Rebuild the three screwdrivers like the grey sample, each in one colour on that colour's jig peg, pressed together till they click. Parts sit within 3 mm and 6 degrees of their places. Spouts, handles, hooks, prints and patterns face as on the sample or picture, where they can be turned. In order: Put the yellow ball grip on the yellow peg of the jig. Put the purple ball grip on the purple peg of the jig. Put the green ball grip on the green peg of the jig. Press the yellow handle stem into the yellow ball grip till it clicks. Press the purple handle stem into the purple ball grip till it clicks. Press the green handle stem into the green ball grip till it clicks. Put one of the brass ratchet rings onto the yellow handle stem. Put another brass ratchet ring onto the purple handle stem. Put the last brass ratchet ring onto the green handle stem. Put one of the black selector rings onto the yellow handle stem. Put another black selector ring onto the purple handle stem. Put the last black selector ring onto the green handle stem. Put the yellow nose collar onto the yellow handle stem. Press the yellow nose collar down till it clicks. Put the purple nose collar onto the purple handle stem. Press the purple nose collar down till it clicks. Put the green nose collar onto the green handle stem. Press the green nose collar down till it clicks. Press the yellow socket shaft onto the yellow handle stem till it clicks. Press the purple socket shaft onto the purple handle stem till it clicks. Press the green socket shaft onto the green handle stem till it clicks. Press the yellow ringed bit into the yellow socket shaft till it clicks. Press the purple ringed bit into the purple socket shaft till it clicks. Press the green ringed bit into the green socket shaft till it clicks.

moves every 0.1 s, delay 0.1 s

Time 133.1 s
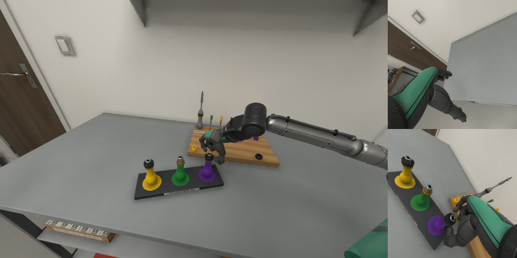C531 R520580336500600500444500583026t516518607i516575608m506544574r490540566l478539558e612542284 L384537301500600499534499406096t515512623i521394624m504394625r487393622l472396602e376541214 E480523

R525497510l500500501
R534501514l500500501
R541503516500501500500
R546505518
R549507519500501500500
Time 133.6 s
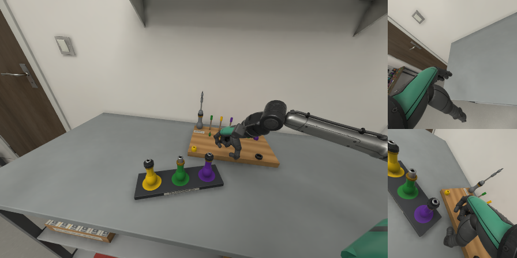C531 R537580342500600500445500583026t516518607i516575608m506544575r490540566l479539560e618539274 L384537301500600499534499406096t515512623i521394624m504394625r487393622l472396602e376541214 E480523

R550509520
R549509520500501500500
R548511520
R548513519501501500500
R547515518
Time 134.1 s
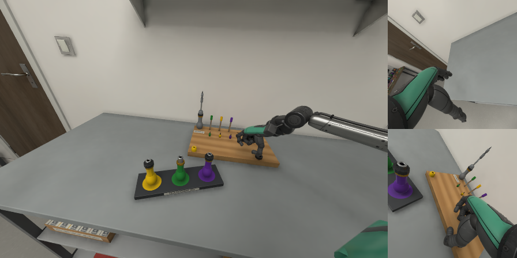C531 R563585353500600500446500584026t516518607i516575608m506544575r490540566l479539560e623534264 L384537301500600499534499406096t515512623i521394624m504394625r487393622l472396602e376541214 E480523

R544517517500501499500
R535521514
R524522510
R513518505
R505512502
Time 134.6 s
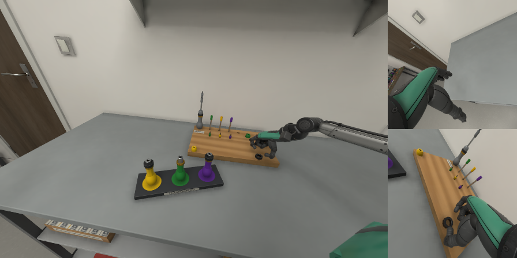C531 R581596360500600500446500584026t516518607i516575608m506544575r490540566l479539560e623534263 L384537301500600499534499406096t515512623i521394624m504394625r487393622l472396602e376541213 E480523

R501506500
hold
hold
R500500500
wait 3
R499500499
R499502499
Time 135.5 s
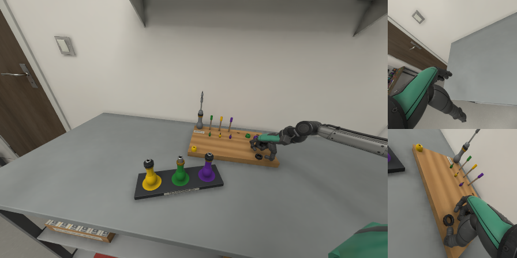C531 R582598360500600500446500584026t516518607i516575608m506544575r490540566l479539560e623535263 L384537301500600499534499406096t515512623i521394624m504394625r487393622l472396602e376541214 E480523

R500504499
R500505500
R500505500
R500505500
R500506500
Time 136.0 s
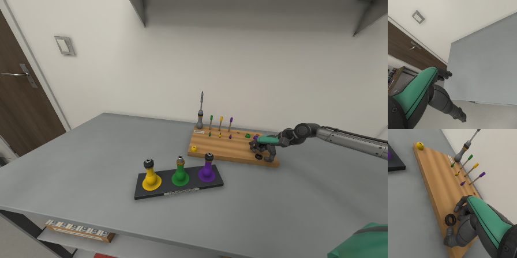C531 R582600360500600500446500584026t516518607i516575608m506544575r490540566l479539560e623535263 L384537301500600499534499406096t515512623i521394624m504394625r487393622l472396602e376541214 E480523

R500506500
R500506500
R500505500
R500505499
R500500500
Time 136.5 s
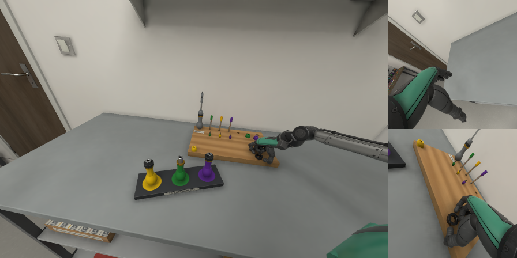C531 R582603361500600500446500584026t516518606i516575607m506544575r490540566l479539560e623535264 L384537301500600499534499406096t515512623i521394624m504394625r487393622l472396602e376541214 E480523

Rt501500500
R500500500
hold
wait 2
Rt500503500i500497500
R501501500t500505500i500495500
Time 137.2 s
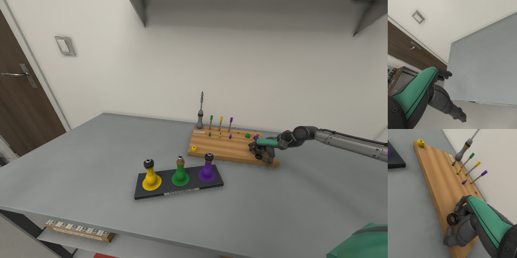C531 R582602360500600500446500584026t517519606i516575607m506544575r490540566l479539560e622535264 L384537301500600499534499406096t515512623i521394624m504394625r487393622l472396602e376541214 E480523

hold
Ri500495500
Ri500496501
Ri500496501
Rt500499500i500500501
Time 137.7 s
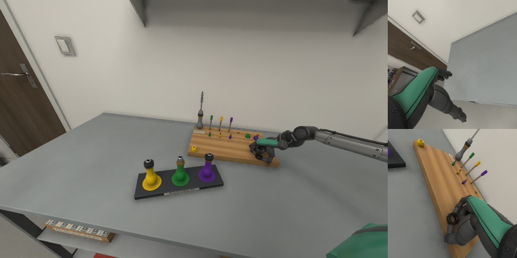C531 R582603360500600500446500584018t517523606i517569607m506544575r490540566l479539560e623535264 L384537301500600499534499406096t515512623i521394624m504394625r487393622l472396602e376541214 E480523

Rt500501499i500498499m500500499r500500499l500500499
R500497499t501504498i501496498m500500497r500500497l500500498
R499492499t501506498i501495498l501500497
R495484498m500500497r500500497
R489479496t500505499i501494498m500500497r500500497l501501497
R478476493500499500500t500505499m500500497r500500497
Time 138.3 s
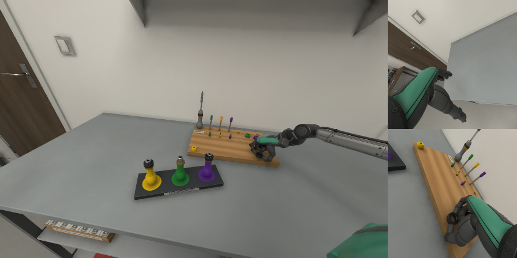C531 R581599360500600500446500584016t517525606i517568607m506544571r490540563l479539557e623534263 L384537301500600499534499406096t515512623i521394624m504394625r487393622l472396602e376541214 E480523

R468475489i501493498m500500497r500500497l500500498
R461476487500498501500m500500497r500500497l500500498
R457477485
R454478484500498500500m500500497r500501498l500501498
R453480484500498500500
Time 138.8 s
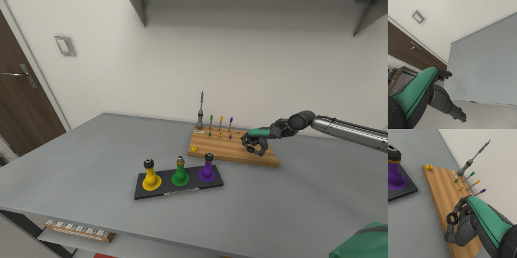C531 R564587354500600500445500583016t517525606i517567607m506544567r491540559l479540553e623534263 L384537301500600499534499406096t515512623i521394624m504394625r487393622l472396602e376541214 E480523

R452481484500497500500
R452482484m500501498r499501499l500501499
R452483484499498501500
R452484483499497501500
R452485483500497500500r500501499
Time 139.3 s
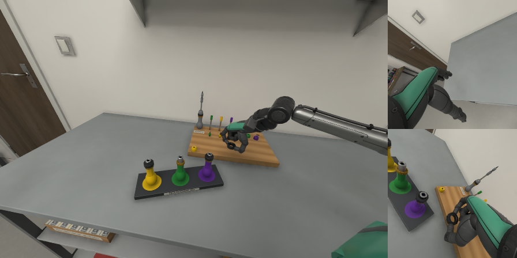C531 R539577346500600500442500581016t517525606i517567607m506545563r490542557l478541551e619538274 L384537301500600499534499406096t515512623i521394624m504394625r487393622l472396602e376541214 E480523

R451486483500498500500e476511535
R451488483500498500500e473510535
R451490483500498500500e469509535
R451493483500498501500e467509533
R453497484500498500500e464508531
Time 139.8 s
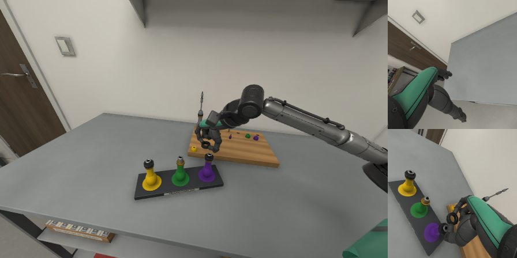C531 R513570337500600500438500579016t517525606i517567607m506545563r490542556l478541551e606545292 L384537301500600499534499406096t515512623i521394624m504394625r487393622l472396602e376541214 E480523

R461505487e468508524
R470510490e477507516
R484513493
R494510497
R499506499
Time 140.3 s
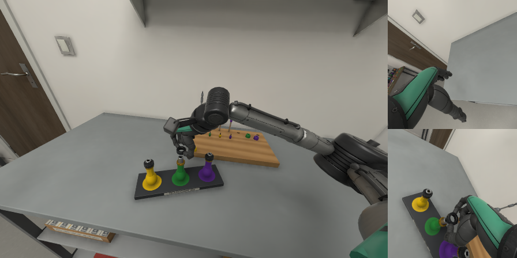C531 R494573331500600500437500578016t517525606i517567607m506545563r490542556l478541551e592548303 L384537301500600499534499406096t515512623i521394624m504394625r487393622l472396602e377541214 E480523

hold
hold
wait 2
R501500500
R501501501
R501503501
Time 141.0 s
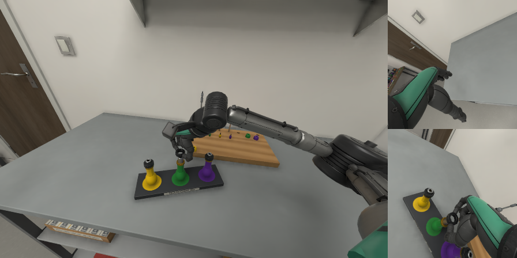C531 R494575331500600500437500578016t517525606i517567607m506545563r490542556l478541551e592549303 L384537301500600499534499406096t515512623i521394624m504394625r487393622l472396602e376541214 E480523

R501504501
R501505500
R500505500
R500505500
R500505500
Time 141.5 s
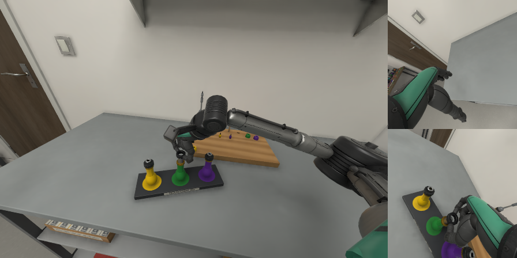C531 R494577331500600500437500578016t517525606i517567607m506545563r490542556l478541551e592549302 L384537301500600499534499406096t515512623i521394624m504394625r487393622l472396602e376541214 E480523

R500505500
R500505499
R500505499
R500505500
R500505500
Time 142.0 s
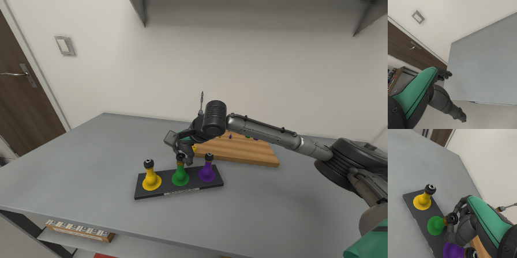C531 R494580331500600500437500578016t517525606i517567607m506545563r490542556l478541551e593551302 L384537301500600499534499406096t515512623i521394624m504394625r487393622l472396602e376541214 E480523

R500505500
R500505500
R500505500
R500504500
hold
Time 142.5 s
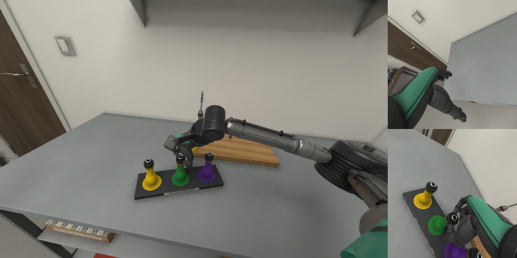C531 R494583331500600500437500578016t517525606i517567607m506545563r490542556l478541551e593552301 L384537301500600499534499406096t515512623i521394624m504394625r487393622l472396602e376541214 E480523

R501501500
hold
hold
Rt500504499i501495498
Rt500501500i500498500
R500500500t500499500i500501500
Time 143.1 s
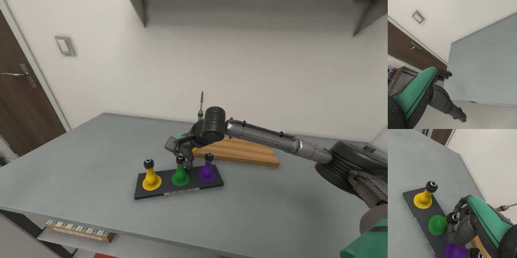C531 R494583331500600500437500578016t517525606i517568607m506545563r490542556l478541551e593552301 L384537301500600499534499406096t515512623i521394624m504394625r487393622l472396602e376541214 E480523

Rt500498500i500501500
Rt500498500i500502500
Rt500497500i500502500
Rt499496501i499504500
Rt499497500m500499503r500499502l500499501
Rm500500506r500497503l501497503
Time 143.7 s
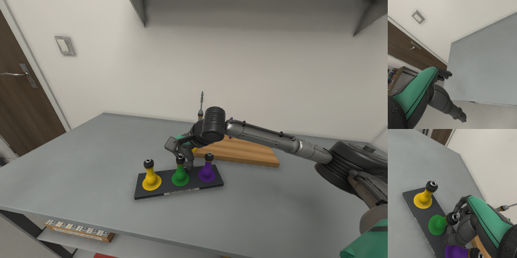C531 R494583331500600500437500578023t517520607i517572608m506545563r490542556l478541551e593552301 L384537301500600499534499406096t515512623i521394624m504394625r487393622l472396602e376541214 E480523

Rm500500506r500499506l500498505
R500499500m500500506r500499504l500499503
R500495500m500499505r500500503l500500502
R500491500m500499504r500500502l501500502
R502486504500499500500r500500502
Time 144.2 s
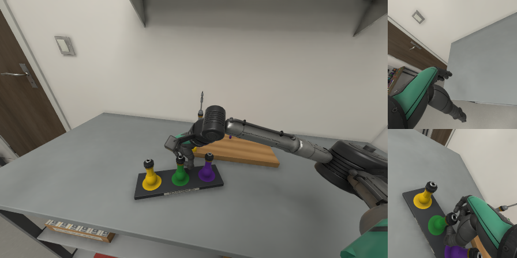C531 R494581331500600500437500578024t516520606i516573608m506543573r490540563l478539556e593551301 L384537301500600499534499406096t515512623i521394624m504394625r487393622l472396602e376541214 E480523

R504485511500498500500r500500502l501500502
R507493523500497500500r500500502l500500502
R510503534500496500500r500500502
R514512543500495500500
R516518548500494500500l500500501
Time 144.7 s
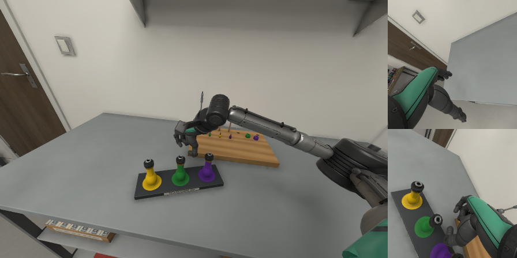C531 R499580345500600500432500573024t516520606i516573608m506543574r490540566l479539559e594551301 L384537301500600499534499406096t515512623i521394624m504394625r487393622l472396602e376541214 E480523

R516523549500494500500
R515525547501494501500e497505501
R513525539501495501500
R510523530501497500500
R505519518
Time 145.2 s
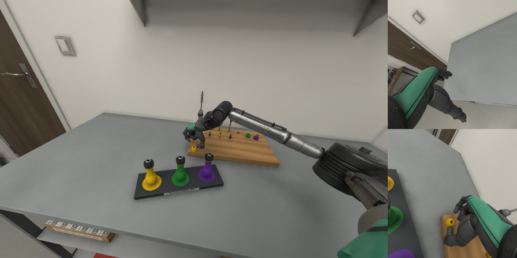C531 R506591366500600499426500567024t516520606i516573608m506543574r490540566l478539560e592553301 L384537301500600499534499406096t515512623i521394624m504394625r487393622l472396602e376541213 E480523

R502513508
R501506502
hold
R500500500
hold
hold
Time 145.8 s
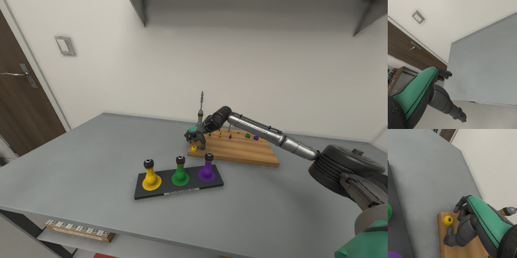C531 R507596370500600500425500566024t516520606i516573608m506543574r490540566l478539560e591555302 L384537301500600499534499406096t515512623i521394624m504394625r487393622l472396602e376541214 E480523

hold
R500502500t500501500i500499500
R500505500t500503499i500496499m500500499r500500498l501501498
R500508500t500501500i500499500m500500501r499500500l501500500
R500509500i500501500r500500501
R500508500r500500501l500500501
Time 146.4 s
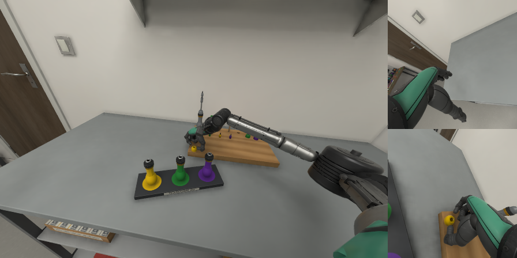C531 R507599370500600500425500566021t516521606i517571607m506543574r490540565l479539559e591556302 L384537301500600499534499406096t515512623i521394624m504394625r487393622l472396602e376541214 E480523

R500505500
hold
R500501499
hold
hold
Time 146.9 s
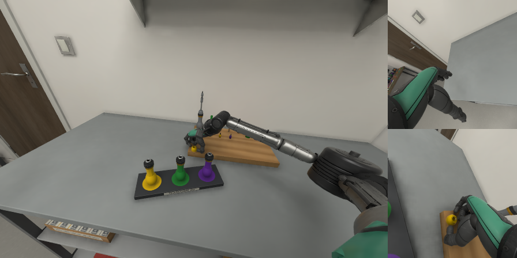C531 R506601370500600500425500566022t516521606i517573607m506543575r490540566l479539560e591557302 L384537301500600499534499406096t515512623i521394624m504394625r487393622l472396602e376541214 E480523

R501500501t500503500i500497500
Rt501505500i501495500
hold
Ri501495500
Rt500502500i500495500
hold
